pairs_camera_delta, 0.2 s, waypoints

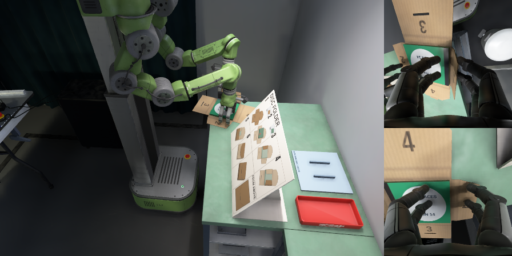R 179 -63 1240, 5 69 72, -40 67 -62, 72, tips 18 -44 147, 18 44 147, -18 44 147, -18 -43 147. L 179 -195 1338, -6 89 44, 41 -38 83, 30, tips 18 23 147, 18 -22 147, -18 -22 147, -18 24 147. Base. Camera 1677, -4 -71 -70

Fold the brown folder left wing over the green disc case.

R: position x=-2 y=+7 z=+5 rotation rx=-1.6 ry=+0.0 rz=+0.8 grip=+1 thumb thumb_x=+0 thumb_y=+0 thumb_z=+0 index index_x=+0 index_y=+0 index_z=+0 middle middle_x=+0 middle_y=+0 middle_z=+0 ring ring_x=+0 ring_y=-8 ring_z=+2 | L: position x=-8 y=+10 z=-15 rotation rx=+0.7 ry=+1.5 rz=-1.5 grip=-1 thumb thumb_x=+0 thumb_y=-1 thumb_z=+0 index index_x=+0 index_y=+0 index_z=+0 middle middle_x=+0 middle_y=+0 middle_z=+0 ring ring_x=+0 ring_y=-1 ring_z=+0 | base forward=+0 left=+0 turn_left=+0.0
